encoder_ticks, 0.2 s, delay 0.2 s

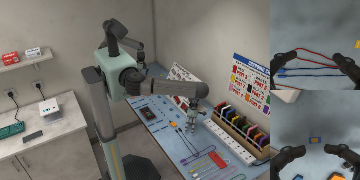R joints 83 36 -121 93 -56 -6 -75, 494 -224 874, -2 0 -100, -75 -66 1, 29, tips 0 -24 129, 23 103 129, 0 22 131, -23 103 129. L joints 90 70 -121 89 -59 0 -71, 457 505 925, 0 1 -100, 100 -1 0, 63, tips 0 41 139, 23 -103 129, 0 -40 141, -23 -102 129. Torso joints 883. Base. Camera -286 -1141 2066, 29 75 -59, 90 -43 -10
2994,2454,677,3101,1411,1977,1194,29,0,-24,129,23,103,129,0,22,131,-23,103,129,3074,2841,669,3063,1377,2046,1241,63,0,41,139,23,-103,129,0,-40,141,-23,-102,129,883,0,0,2048

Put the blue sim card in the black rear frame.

2970,2445,675,3072,1427,1973,1195,29,0,-24,129,23,102,129,0,23,131,-23,103,129,3074,2840,669,3063,1377,2047,1241,64,0,41,139,23,-103,129,0,-40,142,-23,-102,129,883,0,0,2048
